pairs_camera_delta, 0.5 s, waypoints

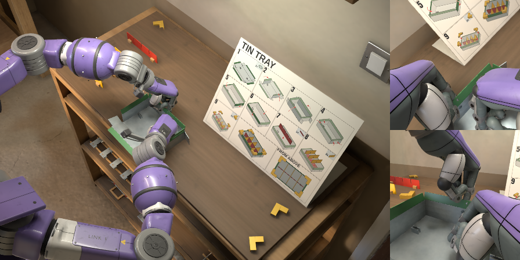R -122 -8 1449, -28 7 96, 65 -72 24, 0, tips 21 44 80, 17 46 124, 6 44 74, -10 40 66. L -92 -56 1445, -5 71 71, -92 24 -30, 0, tips 21 -44 80, 18 -53 126, 6 -44 74, -10 -40 66. Base. Camera 1184, -1 -60 -80

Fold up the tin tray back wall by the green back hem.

R: position x=+1 y=+16 z=+19 rotation rx=-2.3 ry=-0.1 rz=+0.7 thumb thumb_x=+1 thumb_y=+0 thumb_z=+0 index index_x=-4 index_y=+17 index_z=+4 middle middle_x=+0 middle_y=+0 middle_z=+0 ring ring_x=+0 ring_y=+0 ring_z=+0 | L: position x=+16 y=-34 z=-19 rotation rx=+2.7 ry=+8.0 rz=+5.3 thumb thumb_x=+0 thumb_y=-1 thumb_z=+0 index index_x=+0 index_y=+12 index_z=-4 middle middle_x=+0 middle_y=+0 middle_z=+0 ring ring_x=+0 ring_y=+0 ring_z=+0
